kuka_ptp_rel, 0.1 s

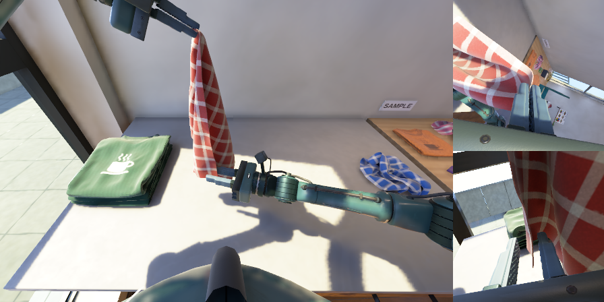R joints 56 41 -88 103 24 13 -146, 449 41 949, 28 96 -4, 96 -28 0, 25. L joints 97 42 -58 96 104 -66 -92, 511 67 1293, 41 -77 -49, 24 -43 87, 2. Torso joints 399. Base. Head 0 41. Camera 113 0 1335, 75 0 -66, 0 -100 0

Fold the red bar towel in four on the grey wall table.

R: GRIP(0.0)
L: GRIP(1.9)
